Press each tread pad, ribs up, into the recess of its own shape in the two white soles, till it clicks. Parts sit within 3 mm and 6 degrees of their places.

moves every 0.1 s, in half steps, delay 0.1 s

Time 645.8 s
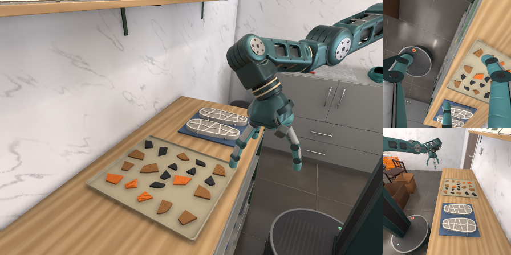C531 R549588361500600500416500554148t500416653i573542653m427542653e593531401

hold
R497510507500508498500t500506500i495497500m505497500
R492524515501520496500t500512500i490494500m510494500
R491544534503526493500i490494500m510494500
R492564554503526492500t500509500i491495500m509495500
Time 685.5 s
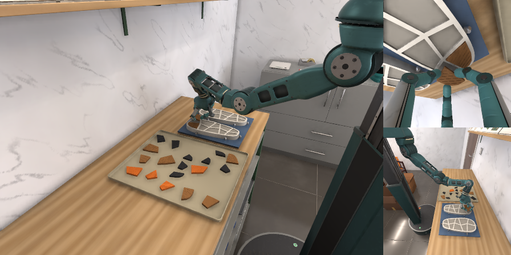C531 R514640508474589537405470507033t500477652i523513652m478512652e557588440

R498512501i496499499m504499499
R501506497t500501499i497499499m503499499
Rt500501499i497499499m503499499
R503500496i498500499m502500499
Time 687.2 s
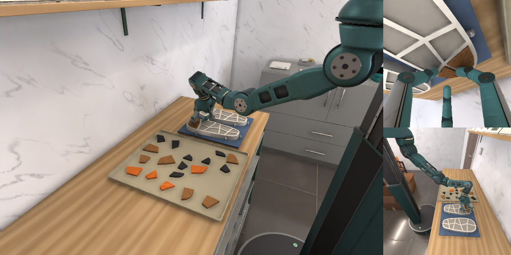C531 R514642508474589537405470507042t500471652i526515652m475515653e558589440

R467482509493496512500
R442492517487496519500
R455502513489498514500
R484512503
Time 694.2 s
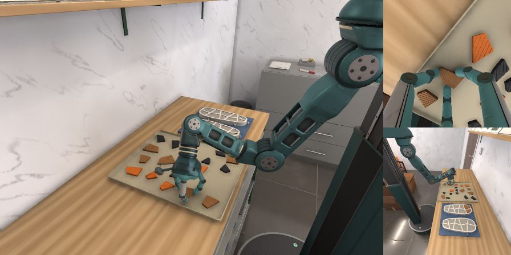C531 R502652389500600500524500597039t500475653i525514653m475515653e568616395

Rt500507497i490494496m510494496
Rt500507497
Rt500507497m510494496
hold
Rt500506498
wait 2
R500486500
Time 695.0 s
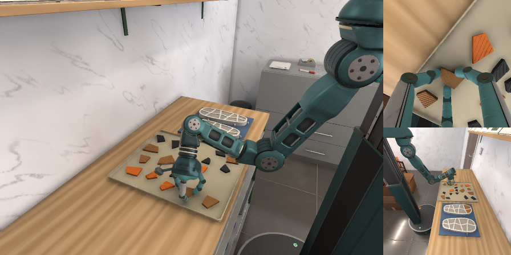C531 R502653389500600500524500597036t500476652i524514652m476514652e568616395

R500470504
R499462521498508501500t500505498i492496497m508496497
R498462541495516503500t500503499i493497498m507497498
R497456568494526505500i493497498m507497498
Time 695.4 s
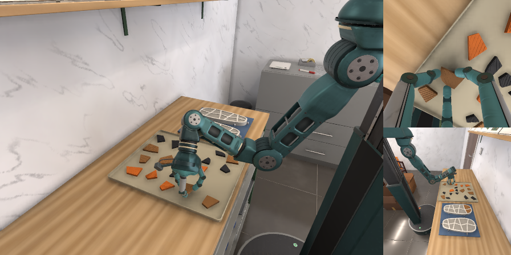C531 R502648391500600500526500597036t500476652i524514652m476514652e567615396

R498448588494534505500i493497498m507497498
R501450604495542498500t500504499i493497498m507497498
R503458612497548493500i492497498m508497498
R505470617497552488500i493497498m507497498
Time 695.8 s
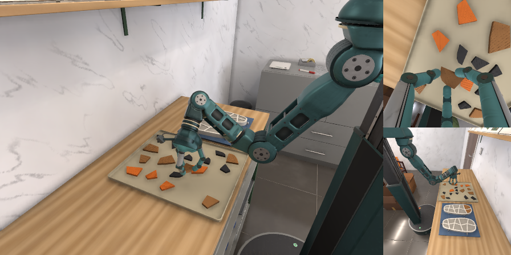C531 R502637409497600495549506587037t500476652i524514652m476514652e566613405

R509476620497554484500m507497498
R512482618498554481500i492497497m508497497
R513488620500556482500t500505498i491496496m509496497
R516492621500556482500t500506498i490496496m510496497
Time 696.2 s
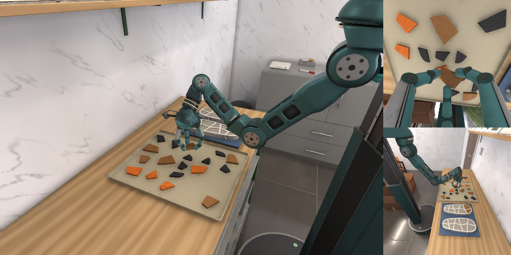C531 R504632434506599491579501561037t500476652i524514652m476514652e562607418

R517492618499554485500i490496496m510496496
R518494620501554488500i490496496m510496496
R518496620502552490500i490496496m510496496
R520498621505552493500i490496496m510496496
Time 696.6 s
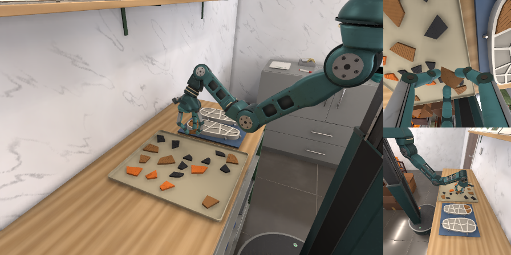C531 R508630460513598486597491523036t500476652i523514652m476514652e561599431

R520498621507550497500i490496496m510496496
R520502619508548498500i490496497m510496497
R521504618512546501500i490496497m510496497
R521508618515544504500i490496497m510496497
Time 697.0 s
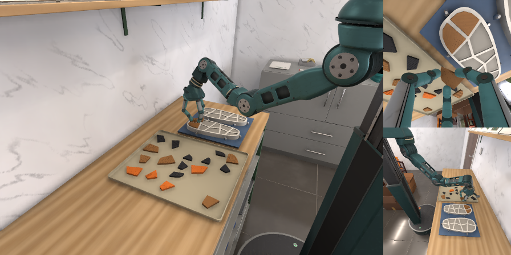C531 R512630487511598484598486485036t500476652i523514652m476514652e562589444

R521510618519542507500i489496496m510496497
R522516616523540511500i489496496m510496497
R521524614526538512500i489496496m510496496
R521530603527532514500i489496496m511496496
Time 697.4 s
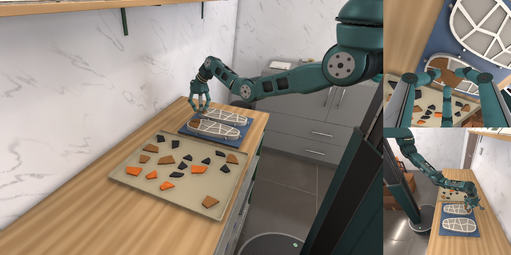C531 R517632513503600493588494453036t500476652i523514652m476514652e566581453

R517532590528528513500i489496496m511496496
R512528565525520510500i489496496m510496496
R506522546521512507500i489496496m510496496
R501514526514506506500i489496496m510497496
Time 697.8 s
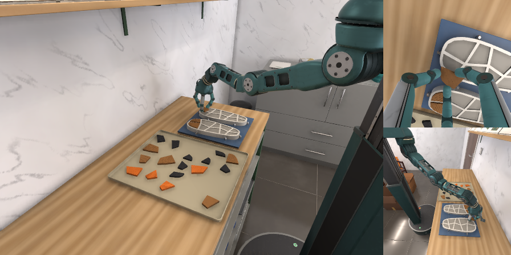C531 R522638532495599510576511436036t500476652i524514652m476514652e569576457

R500508509t500503499i492498497m507498498
R499504503503502501500i492498497m508498498
Ri492498497m508498498
R499500498502500499500i492498497m508498497
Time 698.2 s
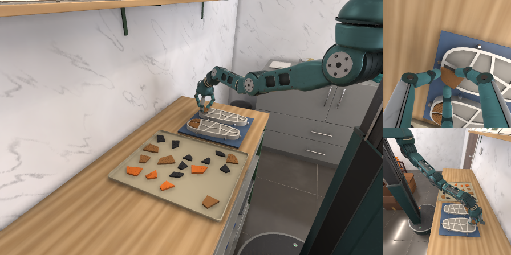C531 R522640536492598517573517434036t500476652i524514652m476514652e570577457

Ri492498497m508498497
Ri492498497m508498497
Ri492498498m508498498
Ri492498498m508498498
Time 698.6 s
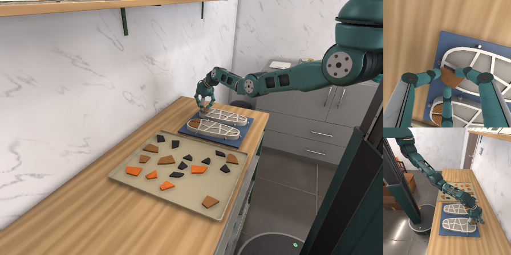C531 R522640536493598517573517434036t500476652i524514652m476514652e570578456

R500504500t500501499i494499498m506499498
R504510498498498501500i495499499m505500499
R504514498i495499499m505500499
R504514498t500501500i496499499m504500499
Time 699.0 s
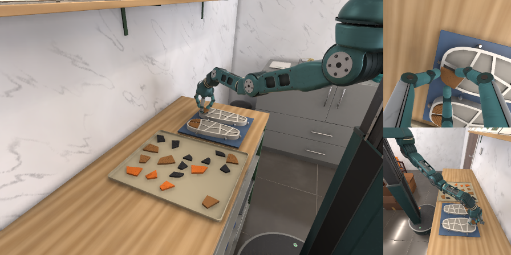C531 R522641536492598517574517435037t500475652i524514652m476514652e570578457

R502510499i496499499m503500499
R501504497i497499499m503500499
R500500496i497500499m503500499
Rt500501500i498500499m502500499
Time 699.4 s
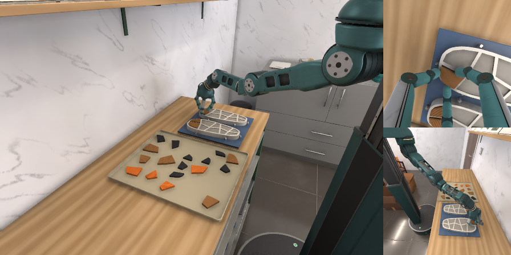C531 R522643536492598516574517435038t500475652i524514652m475514652e570577457

Rt500501500i499500500m501500500
Rt500500499
Rt500499500i501500500m499500500
Rt500498500i501501500m499501500
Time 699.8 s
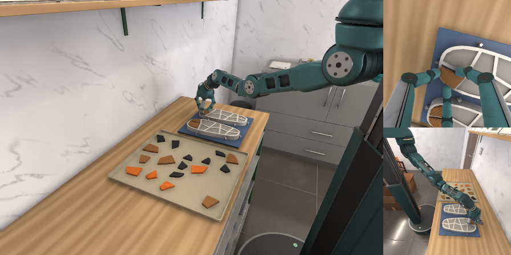C531 R522644535492598517574517435039t500475652i525514653m475515652e570579456

Rt500497500i502501500m498501500
Rt500497500i502501500m498501500
Rt500496500i501500500
Rm501500500
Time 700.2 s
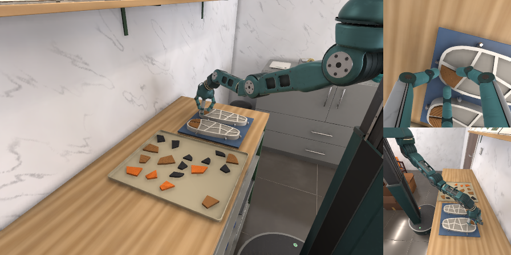C531 R522644535492598516574517435043t500472652i526515653m473516652e570579456

hold
hold
R500488500
R502478504502500499500
